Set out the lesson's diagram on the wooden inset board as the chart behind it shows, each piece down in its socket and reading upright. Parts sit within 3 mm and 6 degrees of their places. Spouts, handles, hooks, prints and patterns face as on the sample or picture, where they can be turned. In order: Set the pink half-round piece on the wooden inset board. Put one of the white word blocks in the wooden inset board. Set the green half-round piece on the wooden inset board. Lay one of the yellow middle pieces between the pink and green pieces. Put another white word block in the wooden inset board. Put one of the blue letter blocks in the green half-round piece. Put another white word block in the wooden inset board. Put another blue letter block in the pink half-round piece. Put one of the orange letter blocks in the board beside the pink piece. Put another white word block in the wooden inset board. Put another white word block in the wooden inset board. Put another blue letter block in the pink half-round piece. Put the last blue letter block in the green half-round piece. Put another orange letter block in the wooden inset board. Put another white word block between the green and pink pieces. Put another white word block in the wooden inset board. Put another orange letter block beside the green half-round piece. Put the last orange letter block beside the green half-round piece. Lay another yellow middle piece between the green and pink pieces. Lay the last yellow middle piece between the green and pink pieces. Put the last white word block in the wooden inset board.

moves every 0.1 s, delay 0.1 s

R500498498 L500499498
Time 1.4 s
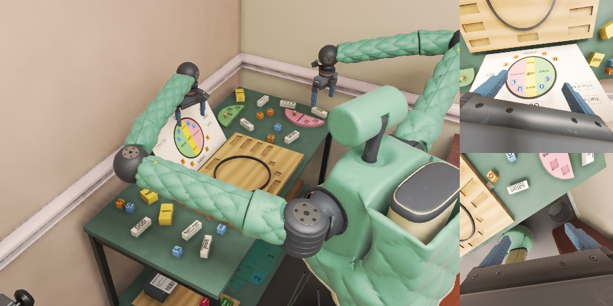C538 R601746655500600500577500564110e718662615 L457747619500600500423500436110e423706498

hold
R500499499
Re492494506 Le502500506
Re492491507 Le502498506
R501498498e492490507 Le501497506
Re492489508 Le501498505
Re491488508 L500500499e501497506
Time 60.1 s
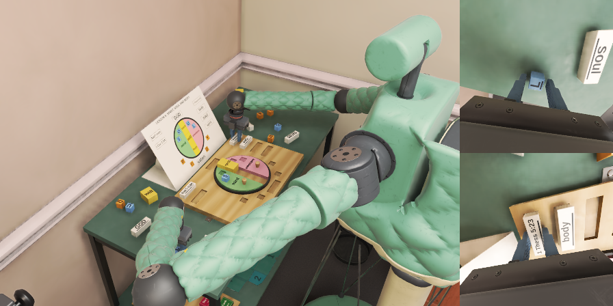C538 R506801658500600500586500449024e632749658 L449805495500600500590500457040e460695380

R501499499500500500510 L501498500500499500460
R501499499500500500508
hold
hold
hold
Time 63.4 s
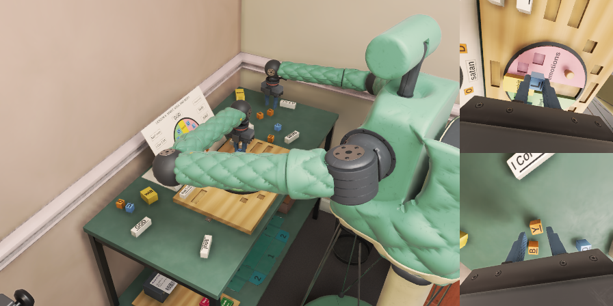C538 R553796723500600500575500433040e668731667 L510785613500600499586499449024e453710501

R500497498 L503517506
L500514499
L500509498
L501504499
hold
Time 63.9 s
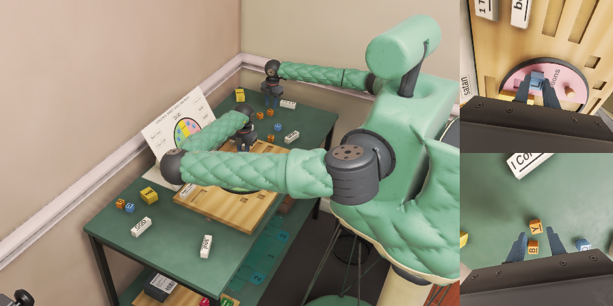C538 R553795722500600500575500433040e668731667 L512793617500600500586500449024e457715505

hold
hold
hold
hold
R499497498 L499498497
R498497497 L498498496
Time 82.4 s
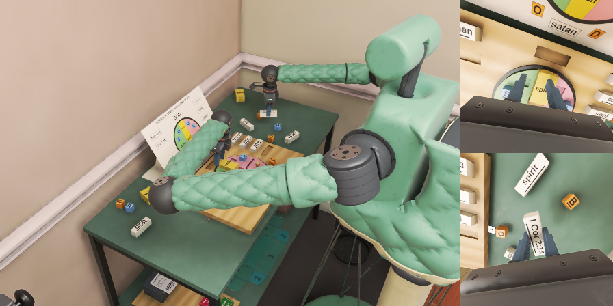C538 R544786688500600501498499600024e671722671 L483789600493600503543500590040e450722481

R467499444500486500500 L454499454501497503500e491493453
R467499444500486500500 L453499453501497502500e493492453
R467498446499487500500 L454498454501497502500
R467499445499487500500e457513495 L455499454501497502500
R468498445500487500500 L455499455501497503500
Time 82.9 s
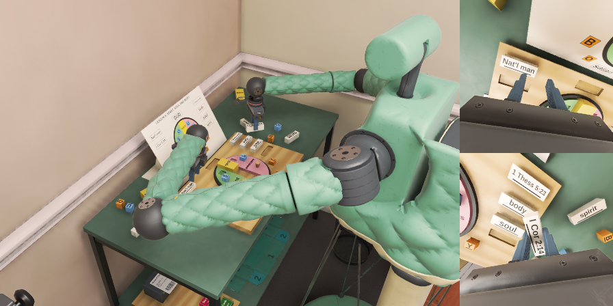C538 R526786659500600500473500596024e654729669 L458789576489599505538500593040e445716452

R467498444500486500500 L451498457501497503500
R467498444500486500500 L448498460500497502500e501490467
R467499445500486500500 L444499465500497502500e501490475
R467499446500487501500 L443499472501497503500e501493482
R467499444500487501500 L440499479501497503500e500495492
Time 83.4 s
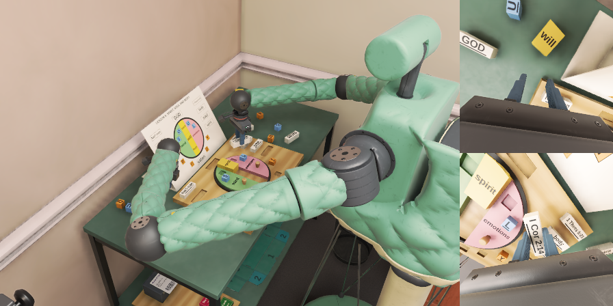C538 R507786630500600500449500586024e632734665 L430789556485599505533500595040e445711430

R468498445500487500500 L441498485500497503500
R468498445499486500500 L447499490500498502500
R468499446499486500500 L458503493
R468499445500486501500 L469505496501499501500
R469499446500486501500e448502473 L481508497
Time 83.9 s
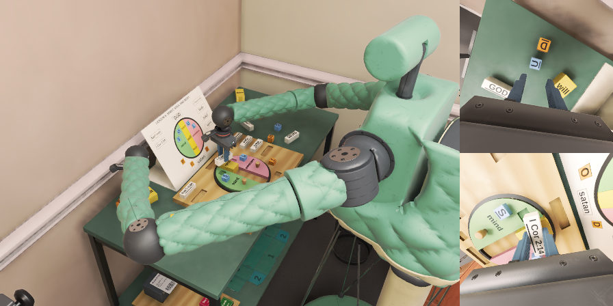C538 R489787601501600500429501571024e606739656 L402791549482598505529500596040e445708426

R469497446500487501500 L492508499500500501500
R469498446500488500500 L499507500
R470501448500490500500
R471503451500492501500
R477508461500495501500
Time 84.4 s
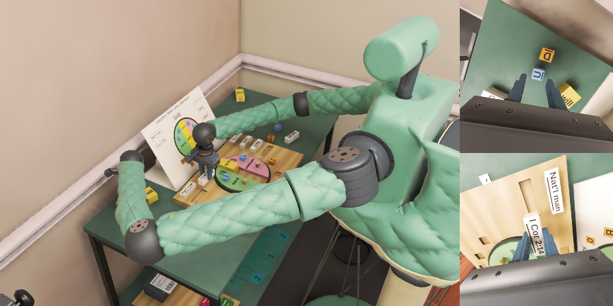C538 R471787572501600500416500554024e580740641 L398795549481598506529500596040e445710427

R484514472
R493518486499499500500
R499517495
R501513500500500501500
R502509500
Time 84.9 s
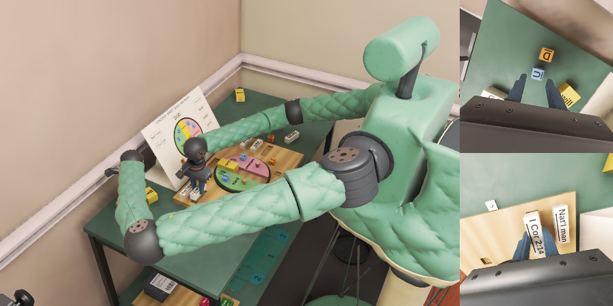C538 R465796562500600500414501551024e571744631 L398795549481598506529500596040e445710428

hold
R501500500
hold
hold
hold
hold
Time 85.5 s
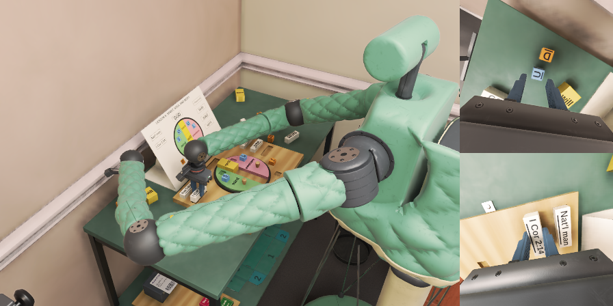C538 R465798562500600500414500551024e571745630 L398795549481598506529500596040e445710427

R502498500 L502498501
R503499501 L503498501
L503498501
hold
R502498500
hold
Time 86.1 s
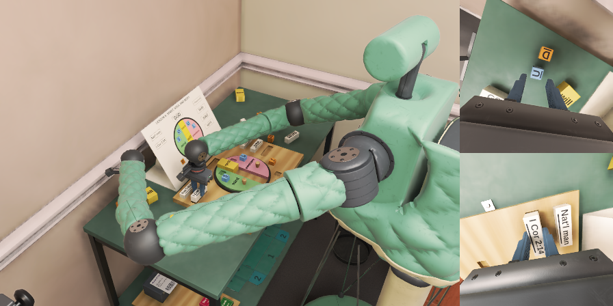C538 R465798562500600500414500551024e572745631 L398795549481598506529500596040e445710428

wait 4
R501500500 L500502500500501500500
R500501501 L500506500500502500500
R501503500 L499512500
R501503500 L498515501500502501500
R501503501 L498514501
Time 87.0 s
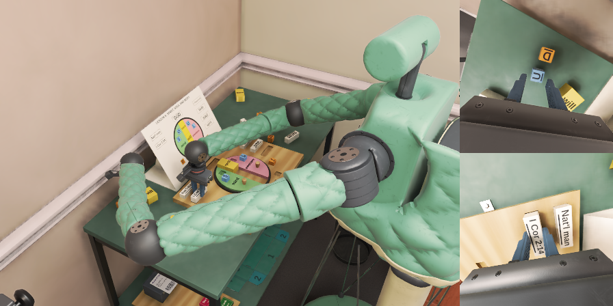C538 R465799562500600500414500551024e572746631 L398799549481598506531500595040e445711428

R501502501 L499512501
R502502500 L500508500
R502502499 L500503500
L500500500
hold
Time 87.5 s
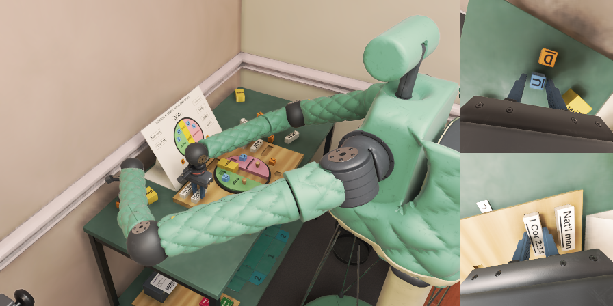C538 R465801562500600500414500551024e572747630 L396805550481598506532500595040e446714430

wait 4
R501500500
hold
hold
R501500500500500500510 L502498500500500500460
R501500500500500500508
hold
L501498500
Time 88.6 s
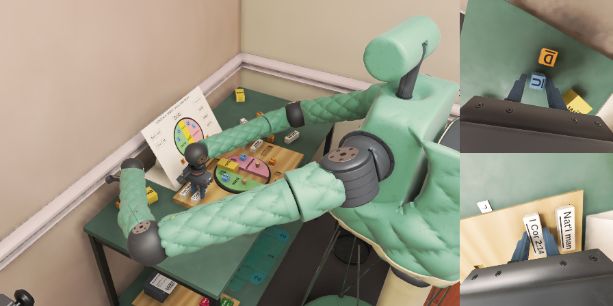C538 R465801562500600500414500551034e572747630 L397805550481598506532500595031e446714430

R502498499
hold
hold
hold
R501491500e494494499 L501490500
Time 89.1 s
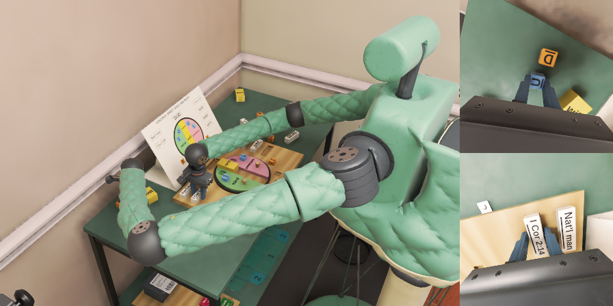C538 R465802562500600500414500551032e572747630 L397805550481598506532500595024e446714430

R502482501 L501481500
R505475506 L503469500
R511475513500500500508 L508463501500502500500
R521479526500501500500 L518460503500506500500e496485500
R530486539 L530467505499511500500e497488499
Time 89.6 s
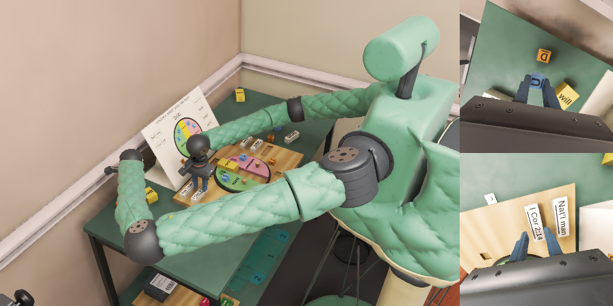C538 R468792566500600500414500551037e573743634 L398792550481598507534500594024e445710428

R536492549500502500500 L544477508499518500500
R539496552499503500500 L555487510500524499500
R540499553500504500500 L562494514500527499500
R540499555500504500500 L565498518500529499500
R540499554500504499500e547491526 L564500525500529499500e497505520
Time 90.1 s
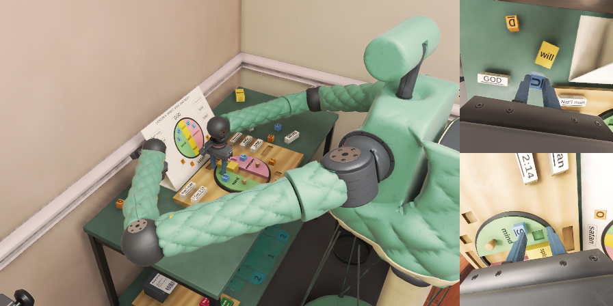C538 R488790592500600500417499555040e596740651 L425783555485598513568500574024e445706423

R539499553500504499500e546489524 L560500530500528500500e496505528
R539499553500504500500 L556499537500528500500e496508537
R540499554500503500500 L554499542500529499500e496509544
R541498554500503500500 L552498545500529499500e497508549
R541499553500504500500 L551498545500529500500e498506551
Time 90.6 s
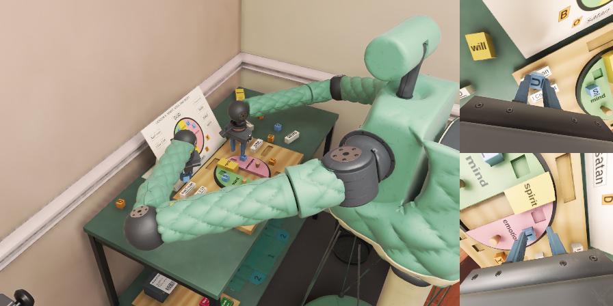C538 R509790621500600500421500561040e625735664 L455784573494598519596500529024e443708437

R540499552500504500500 L550498545500529500500
R539498552500503500500 L550499544500528500500
R540498554500503500500 L551499545501529500500
R540499553500504499500 L549498543501528500500
R539499552501504499500 L546499541500525500500e509502557
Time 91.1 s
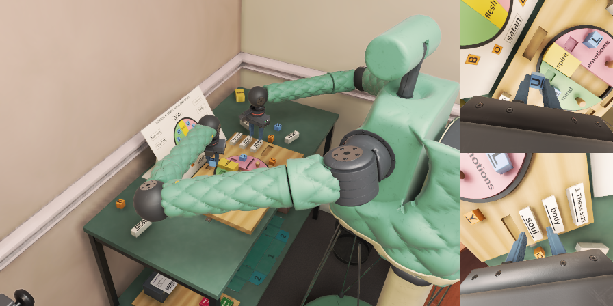C538 R530790649500600499425500566040e653727670 L482784598505598519597500476024e444711464

R539498552501504500500 L541501537500521500500
R538497551500503500500e534483502 L533505529500514500500
R538498551500503500500e530483501 L526510522501508499500
R533500544501503500500 L515514512
R529503538 L506517503
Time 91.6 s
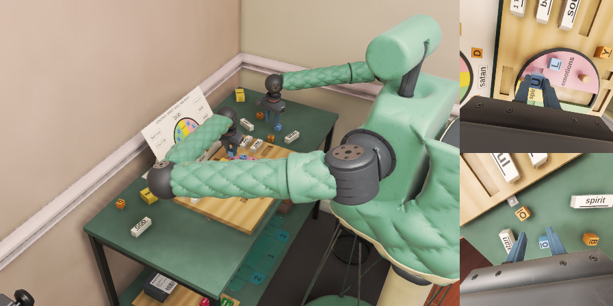C538 R551790677500600500429500571040e675717672 L501787614510598517586500449024e449713487

R520506526 L500514499500500500500
R513509517 L499510498
R507509508 L500504499
R503508502
hold
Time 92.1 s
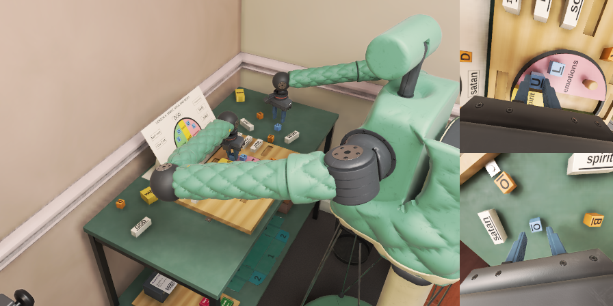C538 R559794688500600500430500571040e683714671 L501793615510598517586500449024e451717489

R500500498
hold
hold
hold
L500499498
R499498498 L499499497
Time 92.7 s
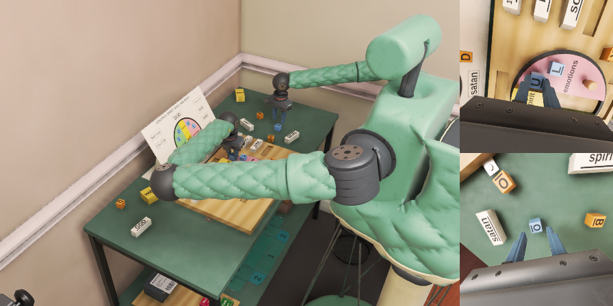C538 R559795688500600500430500571040e683715670 L501793615510598517586500449024e451717489

R498498498 L499499497
hold
hold
hold
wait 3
R500502498 L500500499
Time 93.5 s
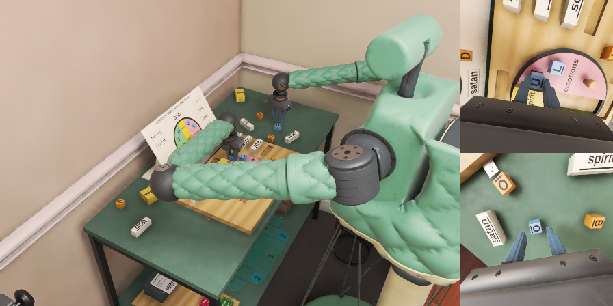C538 R559795688500600500430500571040e682715670 L501794615510598517586500449024e451717489

R501506497 L500502499
R501512497 L500504499
R500515498 L500504498
R500515498 L500503498
R500513499 L500502498
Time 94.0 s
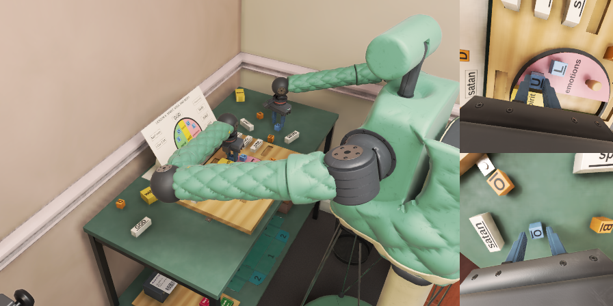C538 R559802688500600500430500571040e682717670 L501796614510598517586500449024e451718489

R500508499 L500501499
R500504498 L500502500
hold
hold
hold
R500498499500500500460 L500500499500500500510
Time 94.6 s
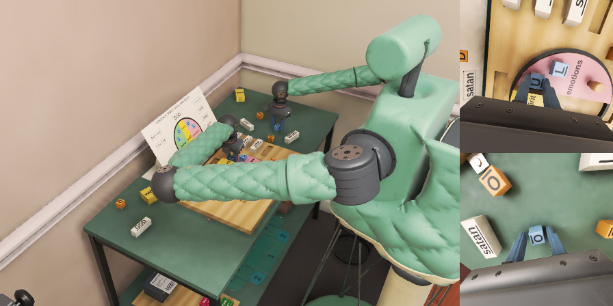C538 R559805687500600500430500571040e681719670 L501797615510598517586500449024e451718489

L500500499500500500508
hold
R500498499
hold
hold
hold
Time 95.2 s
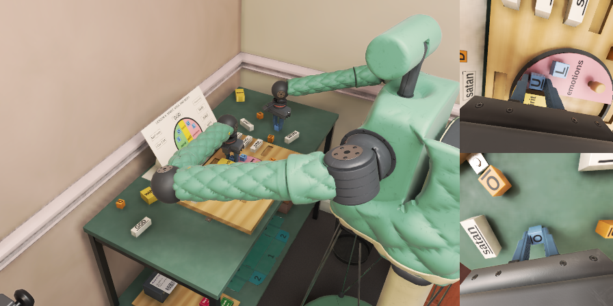C538 R559805688500600500430500571024e681719670 L501797615510598517586500449032e451718489

hold
R500491499 L500491499
R499483498 L500484498
R496472493 L496480494
R492465486500499500500e489492505 L491481488500501501500
R482462473500497500500 L480485479499505501500
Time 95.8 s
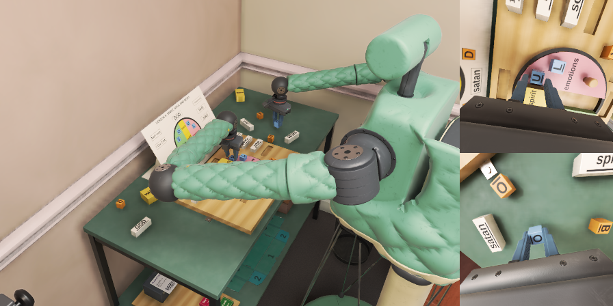C538 R558798686500600500430500571024e681717670 L499791614510598517586500449032e450716488

R473466462500496500500 L471490470498510501508
R466477453500496500500 L463495462497515502500
R463484449500496500500 L458498457496520503500
R462491447499496500500 L455499454495523504500
R463495448499496500500 L455498454495523505500e492482470
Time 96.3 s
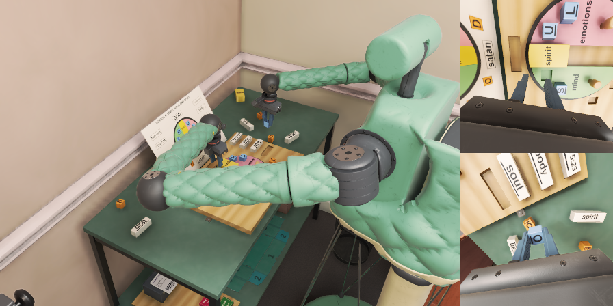C538 R541785664500600501425500566024e669718672 L481788596509599510570500429032e445709472

R463498446500496500500 L453498453496524505500
R463498447500496500500e447516495 L453499453496524505500
R463498447500496500500 L452499453497524506500
R462498447500495500500 L452498454498524506500
R463499446500495500500 L450498457498524506500
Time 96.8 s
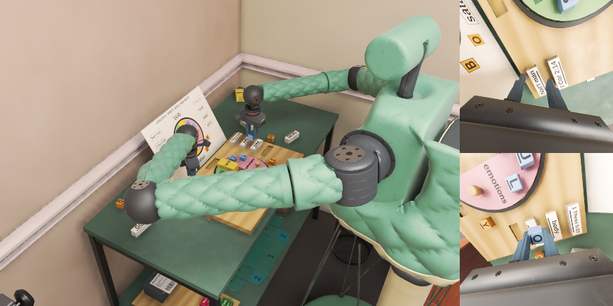C538 R521784637500600500420500560024e646726670 L456788572502600501533500406040e441700452

R462499446500496500500 L447498462498524506500e500489473
R463499448500496501500 L444499469499524507500e500489482
R463499448500496501500 L439498476500524507500
R465500451500496500500 L438498485500524506500
R467502452500496500500 L436498491501524507500
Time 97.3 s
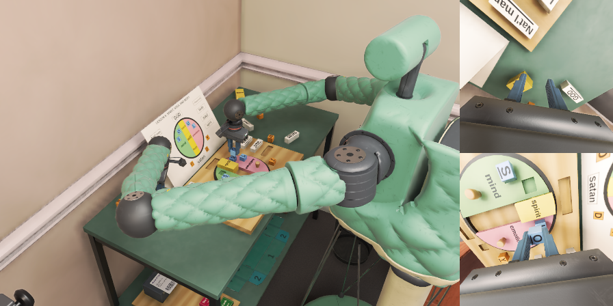C538 R500784609500600500416500554024e618734663 L425788555491600501489500401040e441694435

R473506462e459508479 L439499496501523507500
R481510472 L444499499502520506500
R491514486 L453501502502515504500
R499516495 L462504501501510503500
R501513499 L473508501500506502500
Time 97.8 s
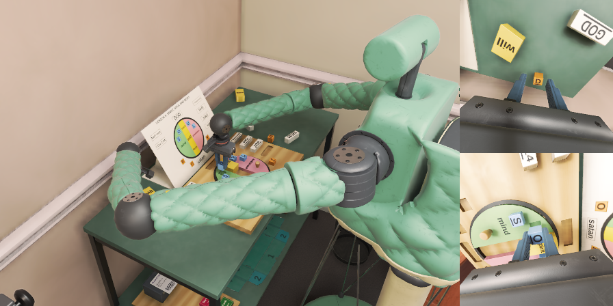C538 R489790594500600500414500552024e600738654 L395789554484598509455500411040e441693434

R501508500 L484511501500503501500
R501504500 L493511501
L498507500
L502503500
hold
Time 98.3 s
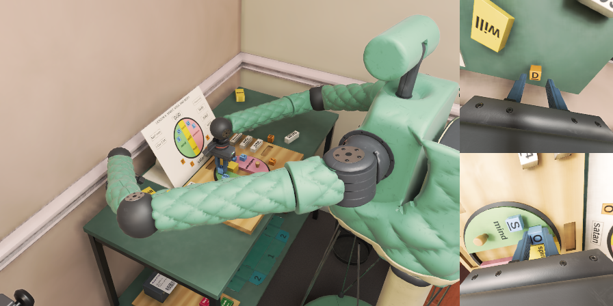C538 R488794594500600500414500551024e601741653 L388795554483598509452500412040e441696437

hold
hold
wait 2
R503498501 L502498501
L503498501
hold
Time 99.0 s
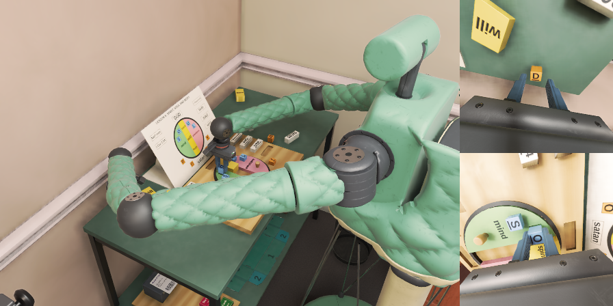C538 R489794594500600500414500552024e601740653 L388795555483598509452500412040e441696438

hold
R501499500
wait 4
R501500500 L500501501500495501500
R501502500500499500500 L499506501500491501500
R501503500 L498512501500491500500
R501504500 L497515502500492500500
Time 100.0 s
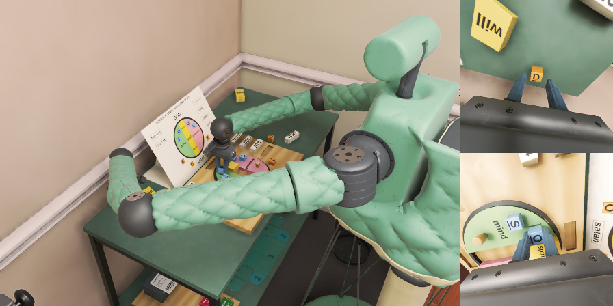C538 R489795594500600500414500551024e601741653 L388797555482598508458500409040e441697439

R502504500 L497514502
R502503500 L498511501
R502502500 L499507500
R501501499 L501503500
hold
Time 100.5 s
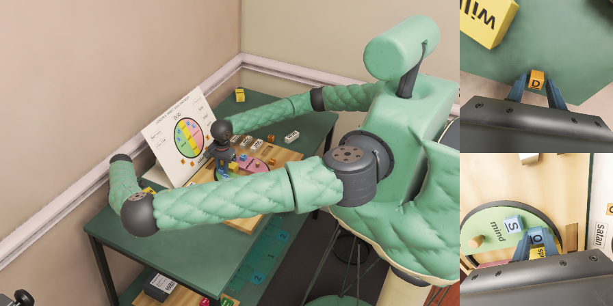C538 R489797594500600500414500551024e601742652 L386804556482598507464500407040e441701442

R501500500
hold
hold
R501499500500500500510 L501498501500500500460
R501499500500500500508
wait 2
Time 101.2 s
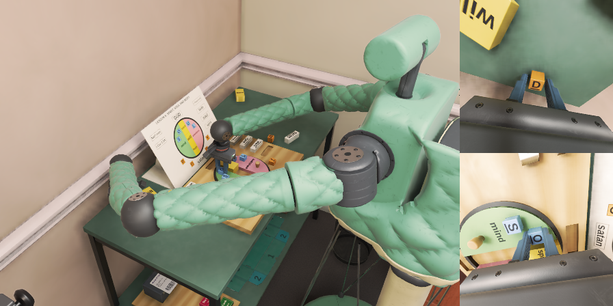C538 R489797594500600500414500551029e601742652 L386805556482598507464500407025e441701443

hold
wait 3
R501491500 L502491500
R502484501 L503483500500499500500e499495506
R507480504 L508472501500497500500e498490504
R513480510 L516466503500494500500e498489503
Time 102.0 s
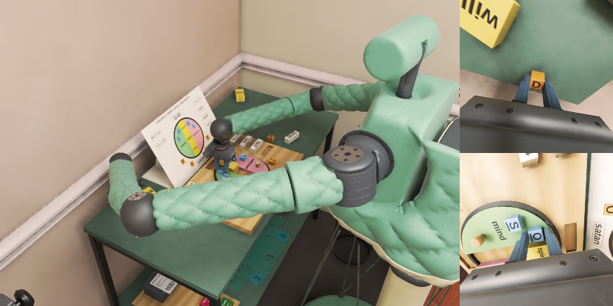C538 R489795594500600500414500551032e601741653 L386802556482598507465500406024e441699442

R524483520500502500500 L528464507500487500500
R535489530500503500508 L540470510500481500500
R544496537500504500500 L551477513500474500500
R549498542500505500500 L558484514500468500500
R550499543499505500500e555489519 L561491515499466500500
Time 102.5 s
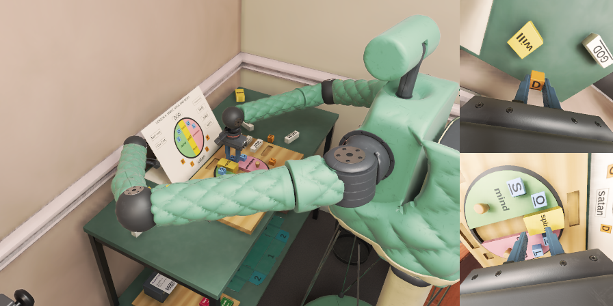C538 R503788606500600501416500554040e617737661 L403787560480598502492501400024e440693440

R551499543500505500500e556486517 L563496515500465499500
R550499542500505500500e556485514 L563499515500465499500
R550499542500505500500 L563499514500465500500e501511532
R552499544500505499500 L565499515500464500500e502513535
R551498543500505500500 L564498515500464500500e503515534
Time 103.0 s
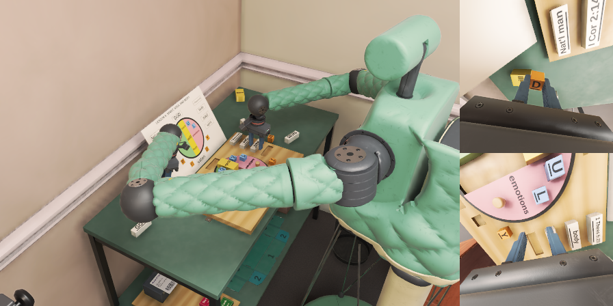C538 R530788629500600500421500562040e650728670 L436785567483598490553500415024e440696451

R550498542500505500500 L563499515500465499500e504516534
R550499542500505499500 L564500515500465499500e506520535
R549499542500505499500 L563499515500465500500e507521533
R548500541500505500500 L564499515500465500500e508521533
R543502536500504500500 L564500515500464500500
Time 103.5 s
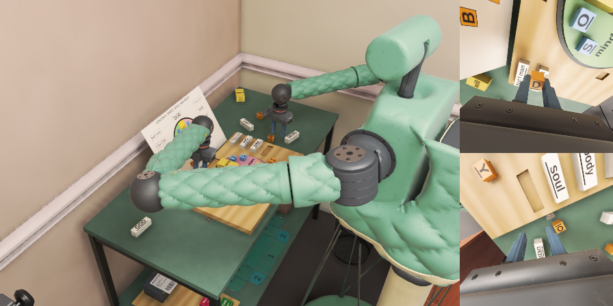C538 R557788652500600500427500569040e681716670 L470784575493598481593500465024e442703466

R536506530501503500500 L564499516501464500500
R524509519 L562499515501465500500
R515512511 L563499516500465500500
R506511504 L562500516500465499500
R502508502 L564499517501465499500
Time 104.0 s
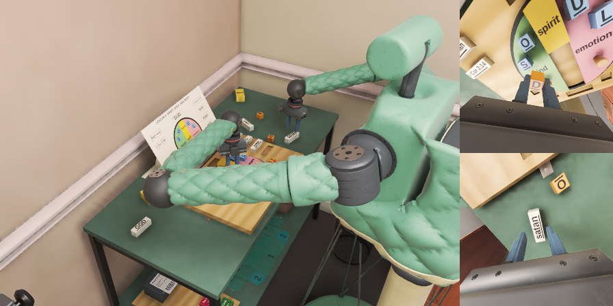C538 R574793666500600500430500572040e697709668 L504784584505598481596501528024e448715480

R501504499 L564499516501465500500
L562500515500466500500
L557502514500472500500
L551506513500478500500
L542513511500486500500e519519525
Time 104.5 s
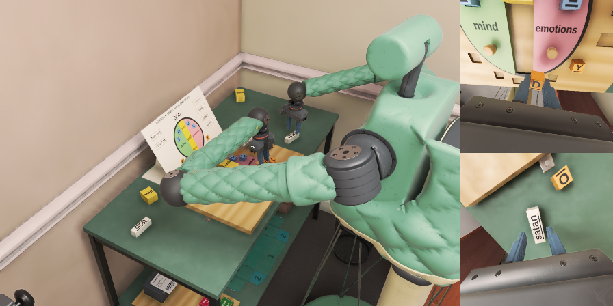C538 R574795666500600500431500572040e697709667 L537785593515598487563500578024e457728495

L528518507501493500500e515515518
L515519503501497500500
L505519499
L501514499
L500510499
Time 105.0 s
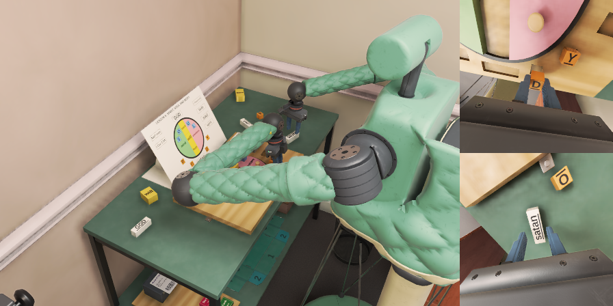C538 R574795666500600500430500572040e697710667 L550795597517598490551500586024e464736502

R500498499 L500504499
hold
hold
hold
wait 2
R500498498 L499498498
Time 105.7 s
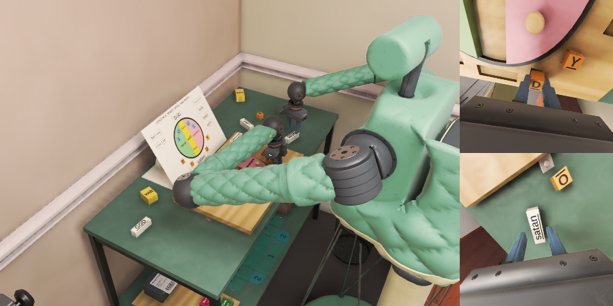C538 R574795666500600500431500572040e697710667 L550798597517598490551500586024e465738502

R499498497
L499499498
hold
hold
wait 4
R500502499 L501500498
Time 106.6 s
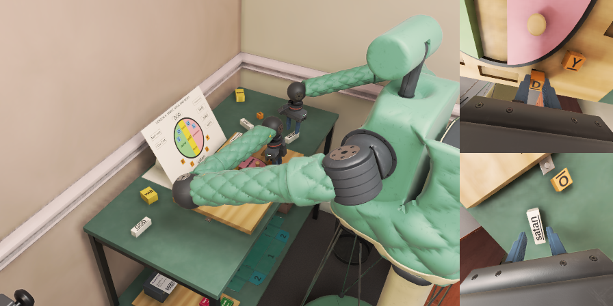C538 R574795666500600500431500572040e697710668 L550798596517598490551500586024e464737501

R500507500 L501501498
R500512500 L501503498
R500515499 L500503499
R500516499500501500500 L500503499
R500513499 L500503500
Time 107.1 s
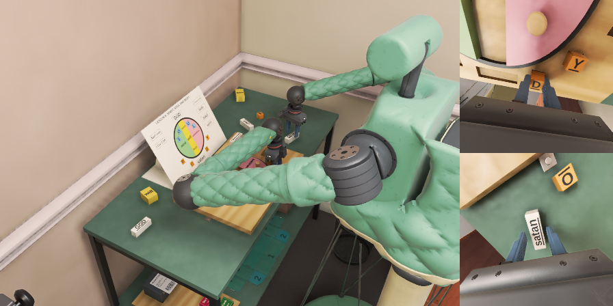C538 R574802666500600500431500572040e696712667 L550799596517598490551500586024e465738501

R500508499500500500500 L501503499
R500504499 L501502497
hold
hold
hold
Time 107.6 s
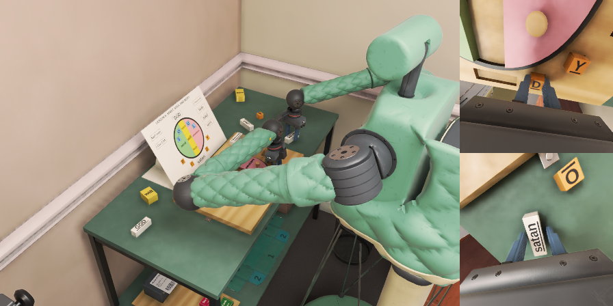C538 R574805666500600500431500572040e695714667 L550801596516598490551500586024e465739501

R501498499500500500460 L500499498500499500510
L500499498500499500508
hold
hold
hold
hold
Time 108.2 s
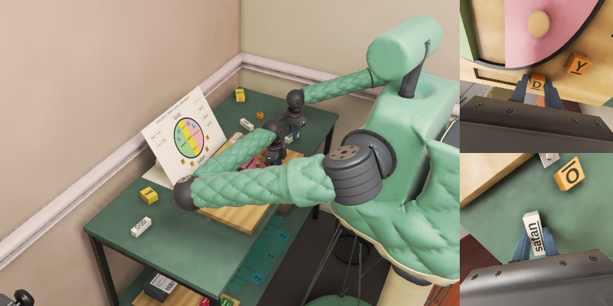C538 R574805666500600500431500572024e695714667 L550801596517598490550500587032e465739500

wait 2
R500491498 L501491499
R500483497500501500500 L500483498
R498475493500506500500 L494476495
R496472486500512500500 L486475491500500500540
R493473477500521500500 L471477483500501500540
